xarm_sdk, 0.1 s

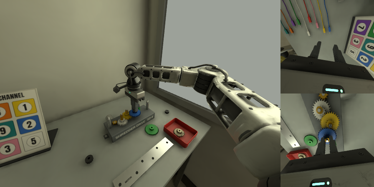R 508 -195 102, 0 0 -100, 98 20 0, 14. L 382 366 183, 0 1 -100, 98 -21 0, 40. Base. Camera 122 -40 414, 79 -39 -47, -44 -90 0
right.set_servo_cartesian([508.2, -195.2, 102.0, -179.7, 0.2, 101.5])
right.set_gripper_position(106)
left.set_servo_cartesian([382.3, 366.1, 182.5, -179.8, -0.4, 78.1])
left.set_gripper_position(312)
base.move(0.0, 0.0, 0.0)

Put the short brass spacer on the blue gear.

right.set_servo_cartesian([508.2, -195.3, 101.7, -179.7, 0.1, 101.5])
right.set_gripper_position(323)
left.set_servo_cartesian([382.4, 366.1, 182.2, -179.8, -0.4, 78.1])
base.move(0.1, 0.0, 0.0)
